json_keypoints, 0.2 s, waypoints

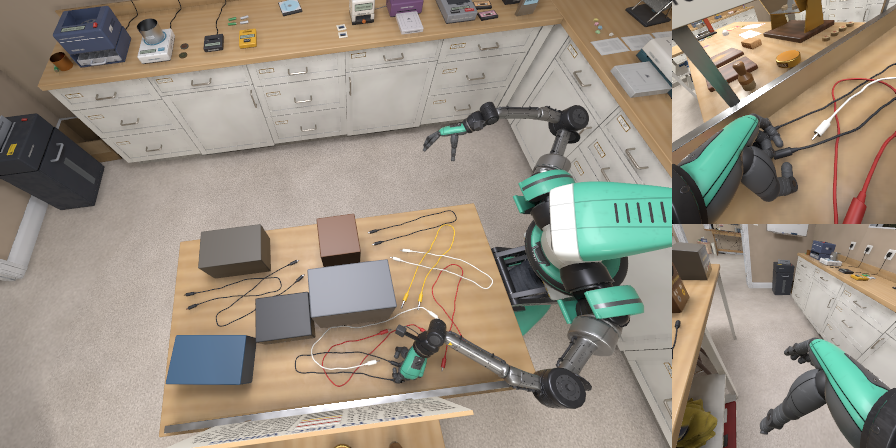R 407 -457 106, 28 39 -88, 82 -57 1, 96, tips 15 -12 123, 21 106 124, 4 106 125, -13 107 122, -28 104 102. L 732 281 -3, 34 -15 -93, -34 -94 2, 14, tips 17 -26 107, 17 -68 108, 7 -43 74, -10 -41 66, -22 -39 59. Base. Camera 869 271 1110, -1 -43 -90, -99 12 -5
{"right": {"points": [373.2, -503.7, 211.2, 359.9, -423.9, 105.2, 454.8, -490.5, 106.6], "thumb": [14.9, -12.0, 123.1], "index": [21.1, 105.7, 124.2], "middle": [4.0, 106.3, 125.3], "ring": [-12.5, 106.7, 121.6], "little": [-28.1, 104.4, 102.2]}, "left": {"points": [691.3, 298.7, 108.0, 726.7, 264.9, -2.9, 738.2, 296.8, -3.8], "thumb": [17.2, -26.4, 106.7], "index": [17.2, -67.6, 107.7], "middle": [6.6, -43.2, 74.1], "ring": [-9.8, -40.5, 65.9], "little": [-21.5, -38.6, 59.1]}, "base": [0.0, 0.0, 0.000]}

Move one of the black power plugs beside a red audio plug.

{"right": {"points": [373.1, -503.7, 211.2, 359.8, -423.9, 105.3, 454.8, -490.5, 106.7]}, "left": {"points": [691.8, 299.2, 102.8, 727.1, 265.2, -8.1, 738.7, 297.4, -9.0], "thumb": [17.2, -25.7, 106.0], "index": [16.8, -68.5, 107.6], "middle": [6.6, -43.3, 74.3], "ring": [-9.8, -40.6, 65.4], "little": [-21.2, -38.5, 59.1]}, "base": [-0.2, 0.0, 0.000]}
